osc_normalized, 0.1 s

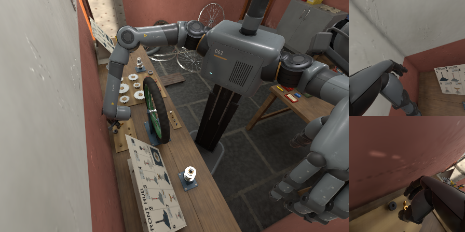R 486 -470 86, -1 -4 -100, -7 -100 4, 39, tips 16 19 124, 26 75 125, 6 75 125, -13 40 67. L 561 233 640, 0 0 -100, -100 0 0, 96, tips 17 13 122, 29 -106 123, 6 -107 125, -18 -107 121. Base. Camera 757 111 892, -53 -32 -79, -56 83 5

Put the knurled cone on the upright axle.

[0.010, -0.009, -0.029, 0.019, -0.004, 0.034, 0.19, 0.000, 0.000, 0.000, 0.000, 0.000, 0.000, 0.000, 0.000, 0.000, 0.000, 0.000, 0.000, 0.000, 0.000, 0.000, 0.000, 0.000, 0.000, -1.00, 0.000, 0.000, 0.000, 0.000, 0.000, 0.000, 0.000, 0.000, 0.000, 0.000, 0.000, 0.000, 0.000, 0.000, 0.000]
